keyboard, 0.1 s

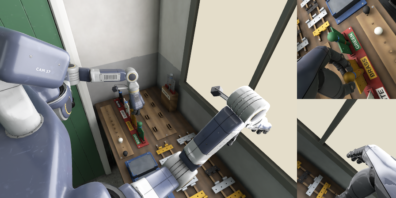R 314 491 378, 0 100 0, 83 0 55, 96, tips 15 -12 123, 21 106 124, 4 106 125, -13 107 122, -28 104 102. L -95 759 764, -22 91 34, -48 -41 78, 19, tips 15 -28 124, 24 -62 125, 6 -63 125, -10 -43 56, -22 -42 51. Base. Camera 1749, 0 66 75, 100 0 0

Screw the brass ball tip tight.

L> a1 e12 x15
